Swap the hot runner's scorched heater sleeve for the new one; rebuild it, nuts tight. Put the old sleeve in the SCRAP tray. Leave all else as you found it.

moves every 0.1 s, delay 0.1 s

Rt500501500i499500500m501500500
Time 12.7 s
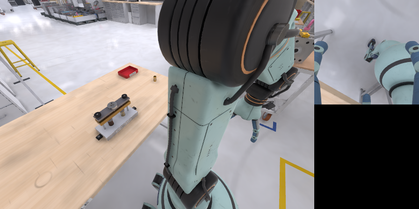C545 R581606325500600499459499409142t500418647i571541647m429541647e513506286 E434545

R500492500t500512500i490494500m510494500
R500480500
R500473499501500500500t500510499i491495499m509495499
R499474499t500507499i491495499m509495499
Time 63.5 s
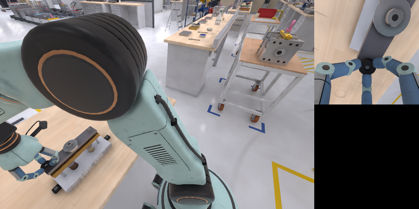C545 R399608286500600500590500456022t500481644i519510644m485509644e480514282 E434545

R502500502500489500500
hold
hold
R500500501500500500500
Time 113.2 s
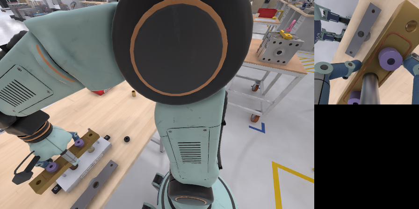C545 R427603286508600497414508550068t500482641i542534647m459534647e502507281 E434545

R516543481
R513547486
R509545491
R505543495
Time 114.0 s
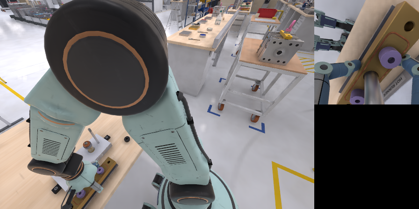C545 R435640278508600496414509550066t500481641i539534647m461534647e486511282 E434545

R501505500
R501505500
hold
hold
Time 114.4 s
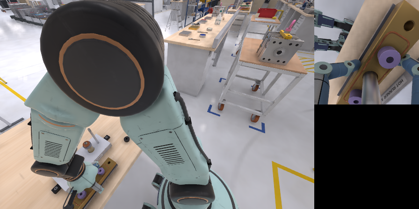C545 R435641278506600497414507550065t500480641i539533647m461533647e486511282 E434545

hold
R499508500t500527483i500496500m500496500
R500507500t500510495i501497500m499497500
Rt500498501i501499501m499499501
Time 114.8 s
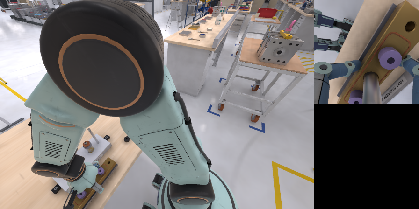C545 R435641278506600497414507550067t500483640i539537646m461537646e486511282 E434545

R498505501t500494502i502498501m498498501
R495504503t500493502i504499501m496499501
R493500505t500466505i516501500m484501500
R494490504t500459505i516499500m484499500
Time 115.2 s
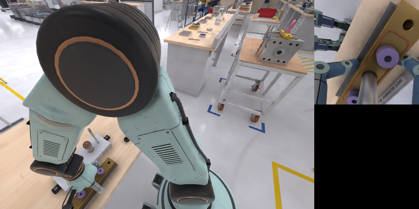C545 R433641279507600496414508550082t500469643i546536647m454537647e484512282 E434545

R497477502t500466502i508496499m491496499
R500462501501500502500t500491500i499494499m501494499
R501454500502500504500t500503501i494494500m506494500
R501462500502500505500t500506501i495496500m506495500
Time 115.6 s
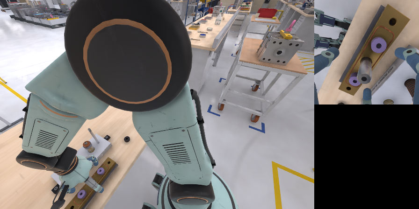C545 R432629279505600497414506550106t500440646i553532647m447532647e492509281 E434545

R500473499502500504500
R500486500501500502500t500501500i498498500
R500496500
R500500500500500500500
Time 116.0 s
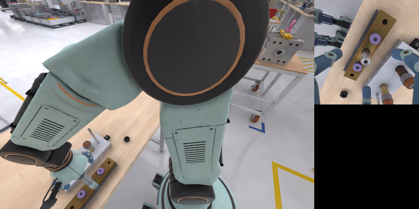C545 R432619279500600500413500550096t500444647i548528647m452528647e503506281 E434545

hold
R500499500500499500500t500504500i495497500m505497500
R500494500500494500500t500510500i490494500m510494500
R499486501500486500500t500510500i490494500m510494500
R496476502500477500500t500510500i490494500m510494500
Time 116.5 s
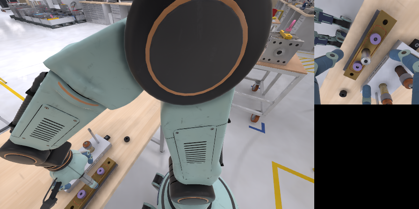C545 R432617279500600500410500544082t500451647i542524647m458524647e505506281 E434545

R493468504500469500500t500511500i490494500m510494500
R489464507500464500500t500512500i490494500m510494500
R484464509500460500500t500504499i494496498m506496498
R477473513501459500500t500518495i477487491m523487491
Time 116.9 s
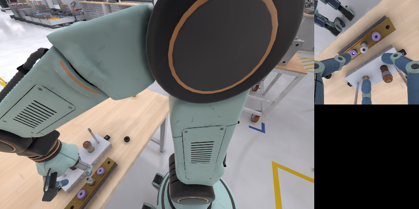C545 R428603282500600499400500498055t500464647i531518647m469518647e508506281 E434545

R471483516501458500500t500506499i492496498m508496498
R466493519500459500500t500519494i479488491m521488491
R464499521500459500500t500494502i510506504m490506504
R465507521500462501500t500492503
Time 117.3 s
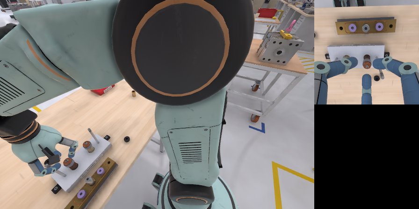C545 R415597289500600499420500440018t500479642i513508641m487508641e496508282 E434545

R470514517501467501500
R482524511501479501500
R493533504
R499536501
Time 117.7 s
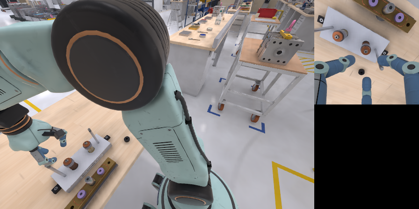C545 R405603295501600500448500414047t500468647i527516646m473516646e486512284 E434545

R500535500
R500537500500500500500
R500536500
R500532500
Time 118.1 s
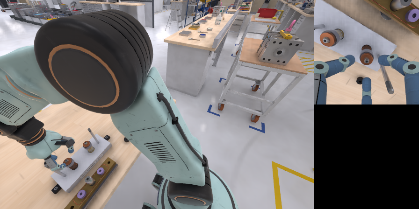C545 R405621295500600500449500414048t500468647i528516646m472516646e479515285 E434545

R501526500
R500518500
R500512499
hold
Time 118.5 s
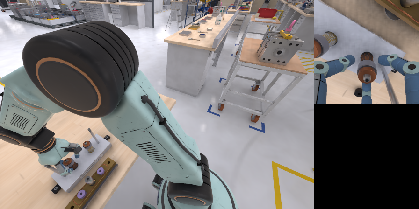C545 R405631295500600500449500414048t500468647i528516646m472516646e475517286 E434545

hold
hold
Rt500512500i491494501m509494501
hold
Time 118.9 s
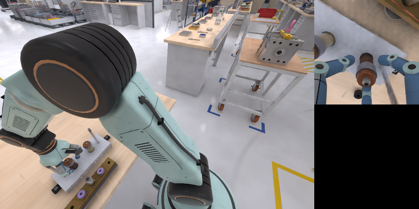C545 R405631295500600500449500414047t500468647i527516646m473516646e474517286 E434545

Rt500512500i490494500m510494500
hold
Rt500502499i497499499m503499499
R500500500t500507496i491495495m509495495
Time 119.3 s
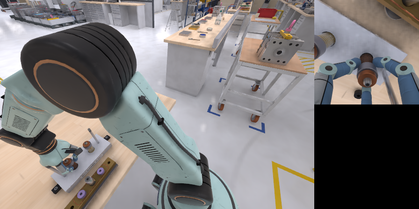C545 R405631295500600500449500414025t500480647i518510647m482510647e475517286 E434545

Rt500513493i483491490m516491490
Rt500515492i481489488m519489488
R500493500m518489490
R500481500i482490490m518490490
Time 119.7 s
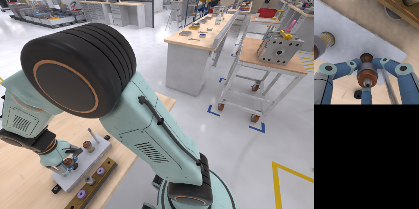C545 R405631295500600500449500414021t500482645i517509645m483509645e475517286 E434545

R500467500
R501456500
R501450500
R500449500
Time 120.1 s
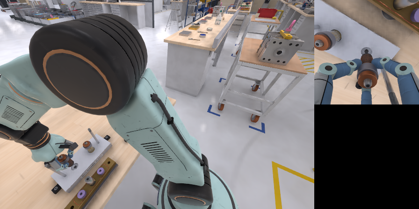C545 R405616295500600500449500414021t500482645i517509645m483509645e483513284 E434545

R500450500
R500451500
R496455506
R489463516
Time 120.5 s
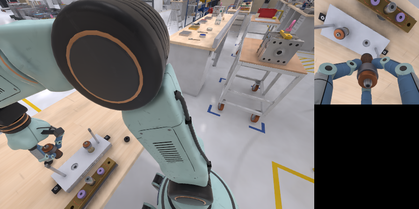C545 R405595295500600500449500414021t500482645i517509645m483509645e488511283 E434545

R479480528
R472504538
R471526540
R474542536
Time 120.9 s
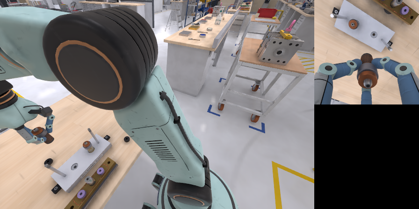C545 R397589306500600499449500414021t500482645i517509645m483509645e481514287 E434545

R478550530
R481553527
R483555523
R485556520
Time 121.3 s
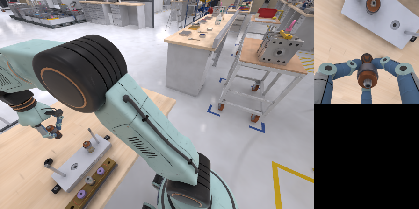C545 R386612321501600499449500414021t500482645i517509645m483509645e463527296 E434545

R490550514
R496540506
R500528500
R501516499
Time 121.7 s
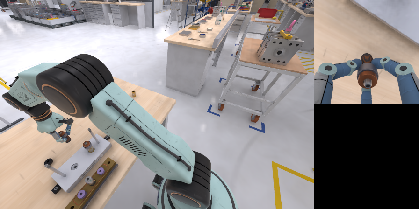C545 R383632326501600499449500414021t500482645i517509645m483509645e457535299 E434545

R500511499
R500510499
R500507499
hold
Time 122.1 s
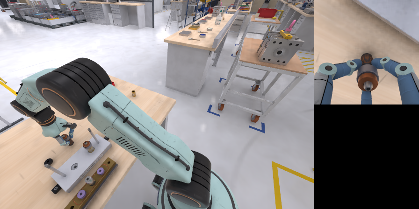C545 R383637326500600500449500414021t500482645i517509645m483509645e455536300 E434545

R500500500
hold
R500500500
Rt500512494
